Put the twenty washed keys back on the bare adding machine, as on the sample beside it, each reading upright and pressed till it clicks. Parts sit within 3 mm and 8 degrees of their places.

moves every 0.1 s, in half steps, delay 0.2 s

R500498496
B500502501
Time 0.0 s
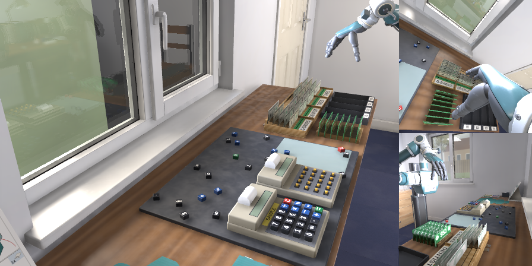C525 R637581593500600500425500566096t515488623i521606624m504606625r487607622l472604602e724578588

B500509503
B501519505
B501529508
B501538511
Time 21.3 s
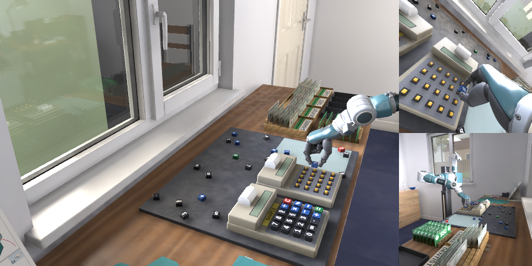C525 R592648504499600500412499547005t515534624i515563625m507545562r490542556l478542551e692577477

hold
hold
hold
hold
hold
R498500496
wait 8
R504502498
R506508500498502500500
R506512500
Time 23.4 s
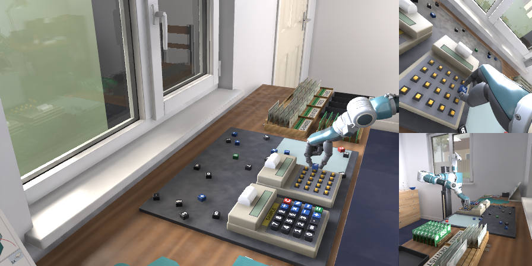C525 R592650504499600499412500548005t515534624i515563625m507545562r490542556l478542551e692577477

hold
hold
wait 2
Rt501507498i501493498
Rt501500500i500499500
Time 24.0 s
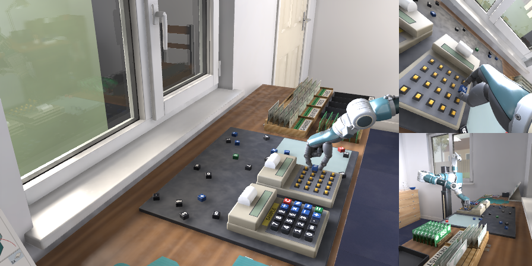C525 R592651504499600499412500548005t515534624i515563625m507545562r490542556l478542551e692577477

Rt500499500i500501500
Rt500498500i500501500
Rt500498500i500502500
Rt500497500i500503500
Rt500497500i500504500
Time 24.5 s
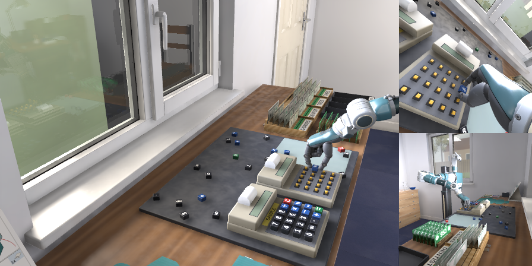C525 R592651504499600499412500548009t515531624i515565625m507545562r490542556l478542551e692577477

Rt500495500i500502500m500499505r500498503l500500502
Rm500498507r500498506l501498505
Rt500497500m500498508r500498506l500499503
R500494498t500498500m500500506r500500503l501498505
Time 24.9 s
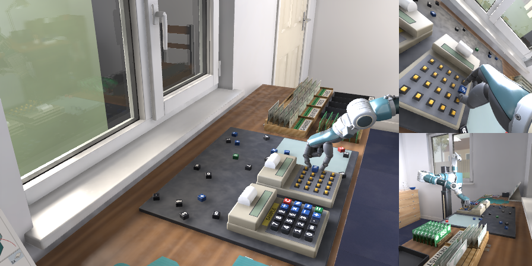C525 R592651504499600499412500548014t515528624i515569625m507544564r490542557l478542552e692577477

R500484498r500500502
R496474506500504500500r500500502
R492472523500510500500m499500502r500500502l500500502
R482478550500516500500r500500502
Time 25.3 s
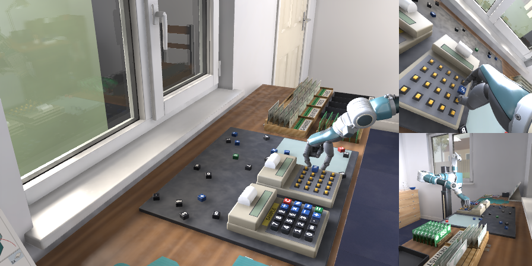C525 R592650504499600499412500548016t515525624i515569625m507543572r490540562l479540557e692577477

R472488578502522500500r500500502l500500501
R462496603502524500500
R459502616502524500500
R457504622502524500500
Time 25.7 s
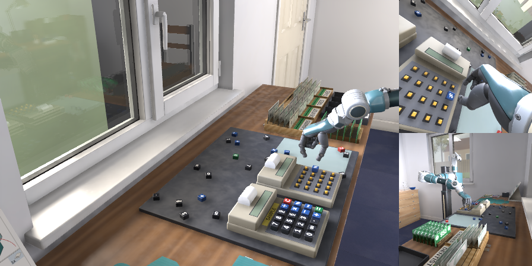C525 R588645516499600499419500559016t515525624i515569625m506543574r490540565l479539559e685579482

R457508624502524500500
R457510624502524500500
R459512624502524500500e405518542
R459514624502524500500e398512536
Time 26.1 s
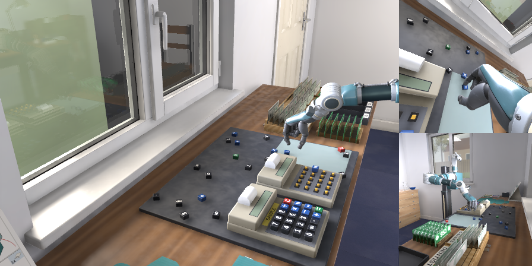C525 R580646539499600499429500570016t515525624i515569625m506543574r490540566l479539559e674583490

R457514624504524500500e384518531
R461518615504526498500e377524524
R466522601502526498500
R474520578504522500500
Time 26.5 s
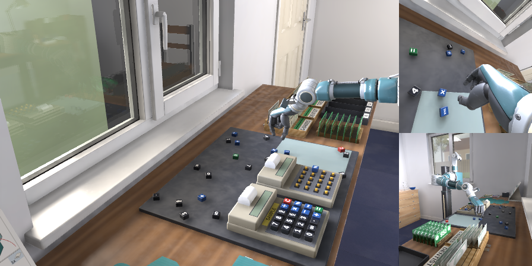C525 R571649565499600499441500581016t515525624i515569625m506543574r490540566l479539559e653586497

R486524549504516500500
R496520524504510500500
hold
hold
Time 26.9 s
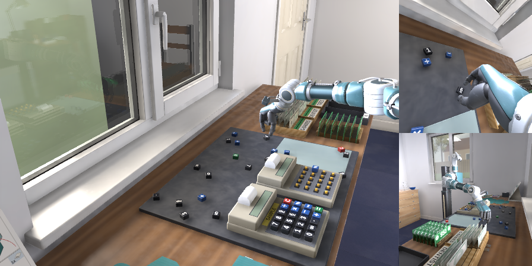C525 R565654582500600499455501589016t515525624i515569625m506543574r490540566l479539559e632591498

hold
R500498496
hold
hold
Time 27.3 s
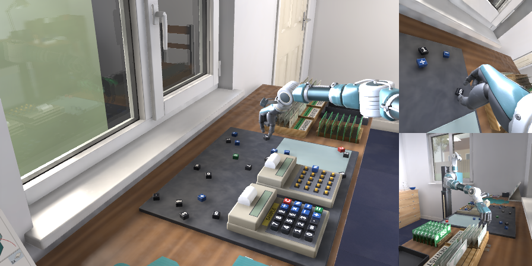C525 R565656583500600500456500590016t515525624i515569625m506543574r490540566l479539559e630592498

hold
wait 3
R504496494
hold
R502496496
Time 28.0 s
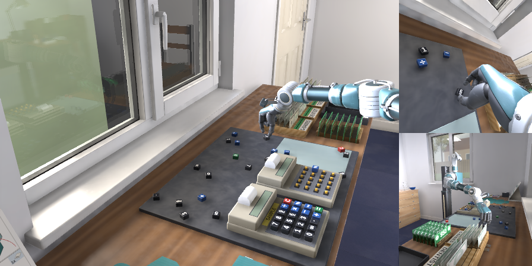C525 R565656583500600500456500590016t515525624i515569625m506543574r490540566l479539559e629592498

hold
hold
R502502494500496500500
R504508494500494500500
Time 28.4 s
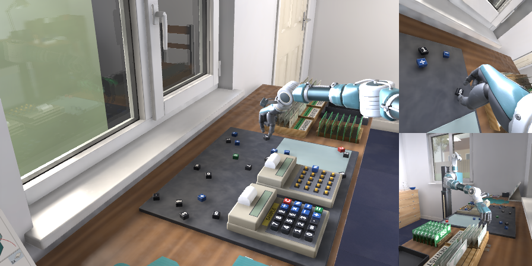C525 R565656583500600500456500590016t515524624i515569625m506543574r490540566l479539559e630592498

R504516494
R502516496
R500512496
R502506496
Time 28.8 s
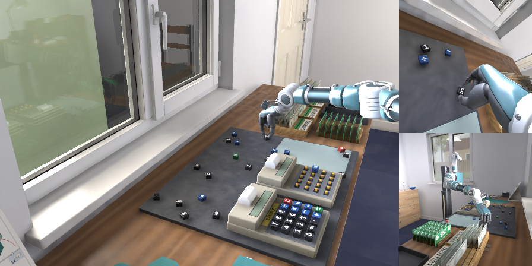C525 R566658583500600500454500589016t515524624i515569625m506543574r490540566l479539559e630593498

hold
hold
R502498496
hold
hold
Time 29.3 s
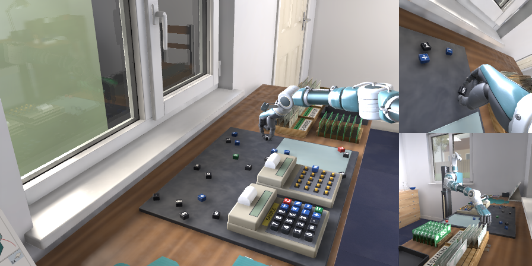C525 R566660583500600500454500589016t515524624i515569625m506543574r490540566l479539559e629594498

hold
Rt500505500i500496500
hold
Rt500505500i500496500
Rt500504500i500496500
Rt500504500i500496500
Rt500504500i500496500
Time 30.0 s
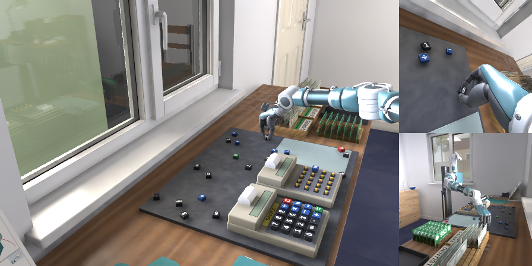C525 R566660583500600500454500589010t515529624i516566625m506543574r490540566l479539559e629594498

Rt500502499i500498499
Rt501507498i501493498m500501499r500500499l500500499
Rt501512496i502488496m501500497r500500497l500500497
Rt501513496i502487496l501500497
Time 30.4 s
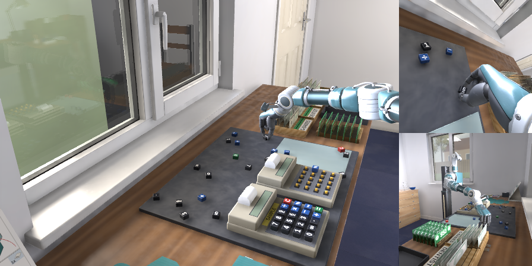C525 R566660583500600500454500589007t515531624i516564625m506543574r490540566l479539559e629594498

R502494496t501513496i502487496m500500497r500500497
R502488496m500500497r500500497l501501498
R503478488500498500500m500500497l500500498
R504468476500496500500i501487496m500500497r500500497l500500498
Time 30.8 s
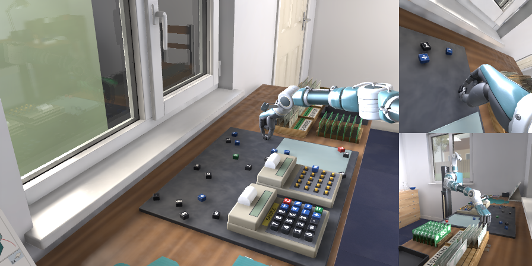C525 R566660583500600500454500589005t515533624i516562625m506543570r490540562l479539556e629594498

R510460453500492500500m500500497l500500498
R516456425500486500500m500500497r500501497l500501498
R522458400500482500500
R525462384500480500500m500501497l500501498
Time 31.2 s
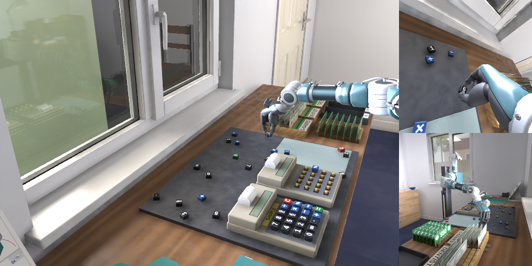C525 R567653577500600500450500587005t515532624i515562625m507543566r490540559l479540554e636590498

R524468376498478500500r499501499
R524474372498476500500
R526480372498476500500
R526482372498476500500m500501499r500501499l500501499
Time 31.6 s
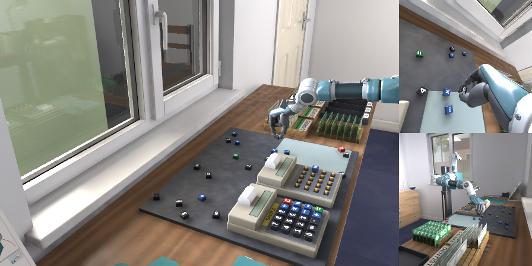C525 R572646554500600501438499579006t515532624i515562625m507544563r490541557l478541552e658586496

R526484372498476500500
R526488372498474500500
R526494372498474500500
R526496372498476498500
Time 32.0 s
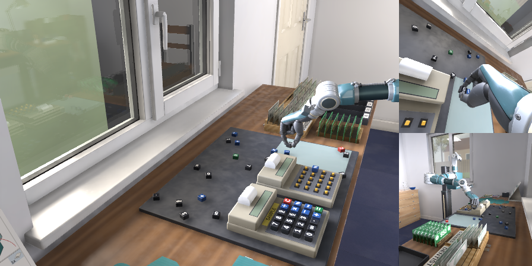C525 R577643528499600501426499567006t515532624i515562625m507545562r490542556l478542551e674582489

R525502378498478498500
R522508390498480500500e536498475
R517514410498482500500
R513518435498486500500
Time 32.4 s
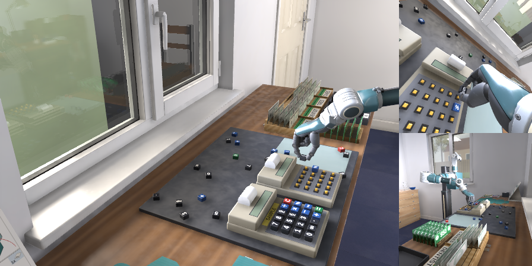C525 R583643503500600501416499554006t515532624i515562625m507545562r490542556l478542551e684579483

R509522457
R504518480500496500500
R501510492500498500500
hold
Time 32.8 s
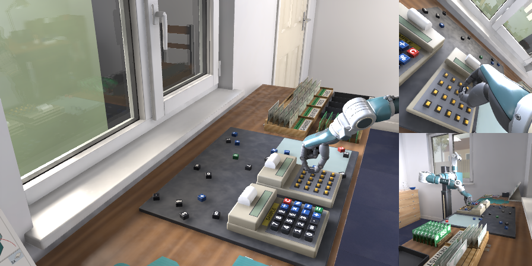C525 R585647491499600500412499547006t515532624i515562625m507545562r490542556l478542551e688579480

R500500498
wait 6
R500500498
R498502498
hold
R500500498
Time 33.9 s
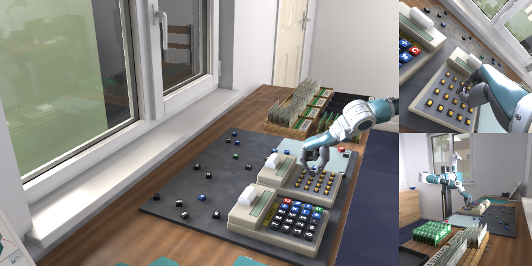C525 R585648491499600500412500547006t515532624i515562625m507545562r490542556l478542551e688579480

hold
hold
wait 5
R500504498
R502508498502502500500
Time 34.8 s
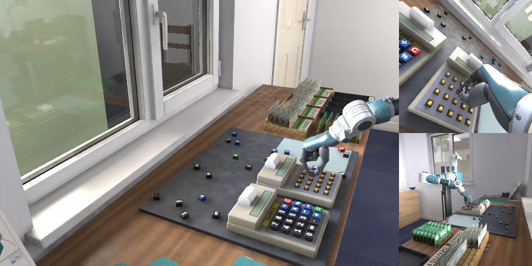C525 R585648491499600500412500547006t515532624i515562625m507545562r490542556l478542551e688579480

R502512498
R500514496500502500500
R500512498
R500506498
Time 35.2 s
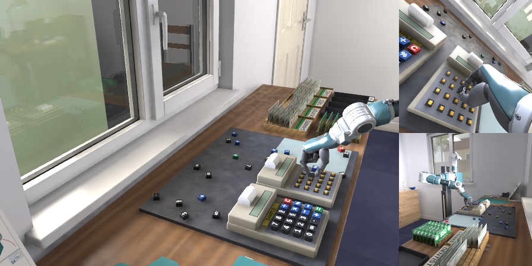C525 R585650491500600501412499548006t515532624i515562625m507545562r490542556l478542551e687579481

hold
hold
hold
hold
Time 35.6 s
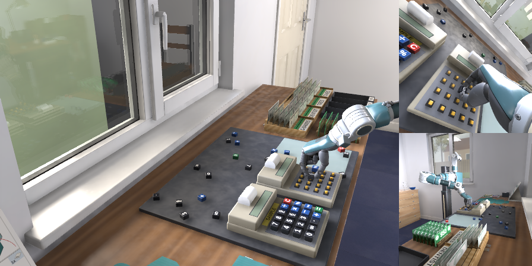C525 R585651491500600500412500548006t515533624i515562625m507545562r490542556l478542551e687579481

hold
Rt500506498i501493498
Rt501500500i500499500
R500500498t500499500i500501500
Rt500499500i500502500
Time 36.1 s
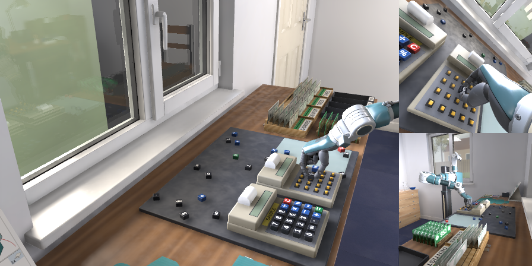C525 R585651491500600500412500548007t515532624i515562625m507545562r490542556l478542551e687579481

Rt500498500i500502500
Rt500497500i500503500
Rt500495500i500504500m500499504r500500503l500498503
Rm500499506r500499504l500499503
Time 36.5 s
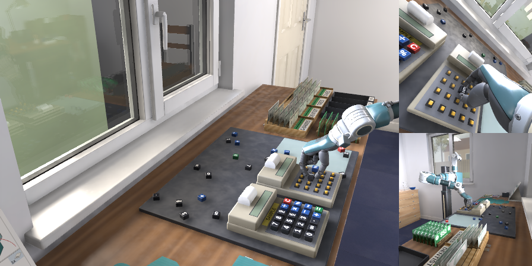C525 R585651491499600500412500548010t515530624i515565625m507545562r490542556l478542551e687579481

Rt500497500r500497505l501498506
Rm500500506r500499505l500499504
R500492498m499501504r500500504l500500503
R500482496t500499500m500500502r500501503l500500502
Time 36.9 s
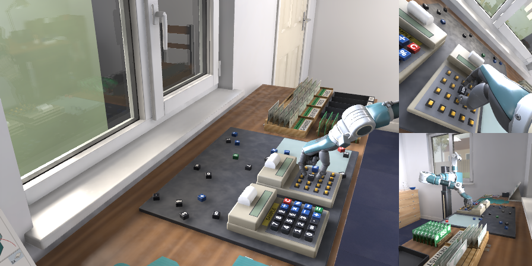C525 R585651491500600500412500548016t515526624i515569625m507544567r490541560l478540554e687579481

R498468498m500500502r500500502
R494456502m500500502r500500502
R477448520500498500500l501500501
R453446542500496500500m500500502r500500501
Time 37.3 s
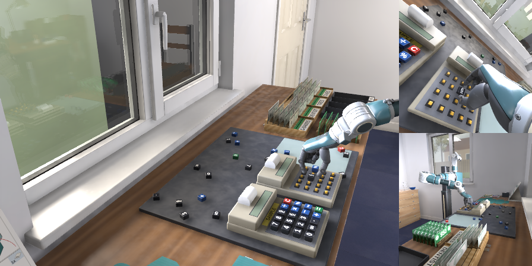C525 R585648491499600500412499548017t515525624i515569625m507544571r490541564l478540558e687579481

R429454564500494500500
R412472581500492500500m500499501l500499501
R405492588500492500500
R403508590502492500500
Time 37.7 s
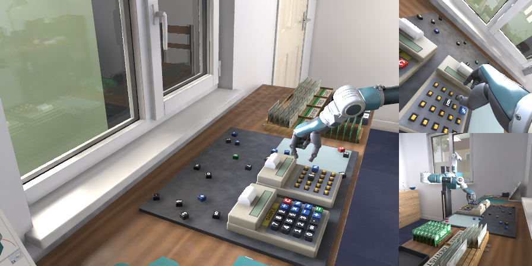C525 R574637501500600500411500545017t515524624i515569625m507544574r490540566l479540559e677581488

R405520588502492500500
R407528588502492500500e396516532
R407534588502492500500e390514525
R408540585502492502500e387518517
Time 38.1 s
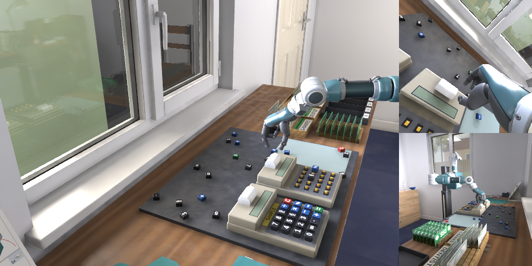C525 R557638518500600499409500540017t515524624i515569625m506543574r490540566l478539560e661584495

R418550577502494502500
R431554568502494502500
R450552550
R470544528504498500500
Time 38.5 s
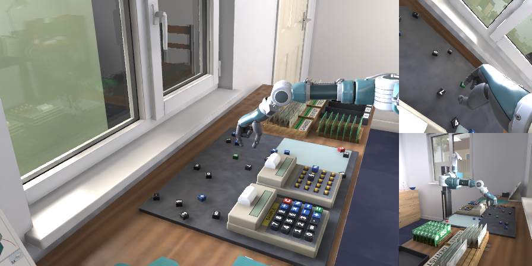C525 R538646535500600499406500535017t515524624i515569625m506543574r490540566l478539560e638588499

R489530513
hold
R502502498
hold
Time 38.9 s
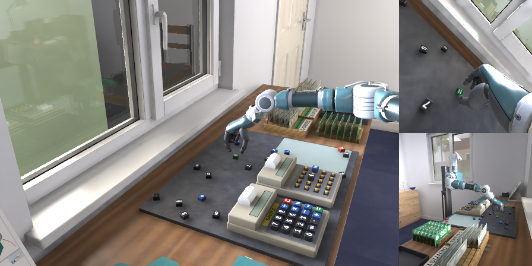C525 R530655543500600500406500533017t515524624i515569625m506543574r490540566l478539560e625593498

hold
hold
R502504498500496500500
R502510498500492502500
R502516498
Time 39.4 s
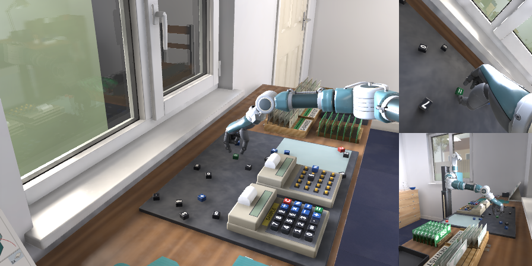C525 R530656543500600500406500533017t515524624i515569625m506543574r490540566l478539560e625593497

R502516498500498500500
R502512498
R502508496
hold
